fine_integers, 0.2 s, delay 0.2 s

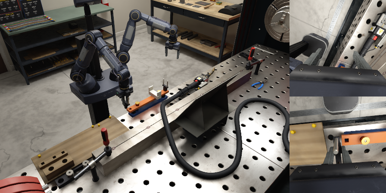R 418 -63 995, 0 -1 -100, -1 100 -1, 22. L 275 529 1100, 0 0 -100, 94 35 0, 92. Base. Camera 1516 -765 1988, -63 50 -59, 64 77 -2
41822,-6261,99461,99,-31397,86,2150,27460,52935,110017,17937,25787,40,9244,0,0,0

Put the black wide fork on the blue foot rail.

41600,-2569,99722,115,-31402,-77,0,27464,52963,110000,17945,25796,27,9244,-1,8,0
